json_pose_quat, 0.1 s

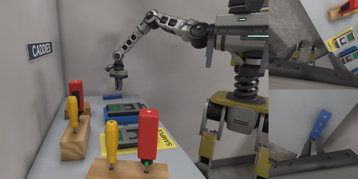R 50 -688 65, 0 0 -100, 0 -100 0, 16. L 400 -52 316, 0 0 -100, 0 -100 0, 110. Base. Camera 914 -29 376, -81 -51 -28, -54 84 2
{"right": {"position": [0.050, -0.688, 0.065], "rotation": [0.002, -1.000, -0.002, 0.000], "gripper": 0.016}, "left": {"position": [0.400, -0.052, 0.316], "rotation": [0.001, 1.000, 0.001, 0.001], "gripper": 0.110}, "base": [0.000, 0.000, 0.000]}

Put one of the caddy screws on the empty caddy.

{"right": {"position": [0.050, -0.689, 0.053], "rotation": [0.000, -1.000, -0.002, 0.002]}}
